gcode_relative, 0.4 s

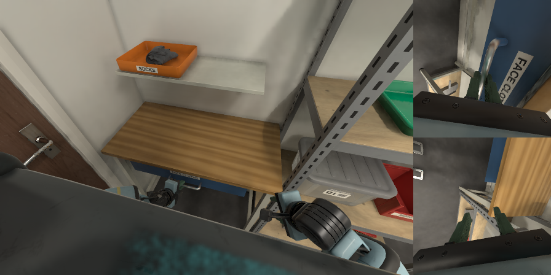R 330 -146 903, 44 13 -89, 79 42 45, 48. L 423 237 696, 78 -14 -61, 62 0 79, 12. Base. Head 15 47. Camera 84 21 1443, 66 18 -73, 26 -97 0

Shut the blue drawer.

T2 G91 G1 X4.0 Y0.4 Z0.1 A0.0 B0.0 C0.0 S8.1
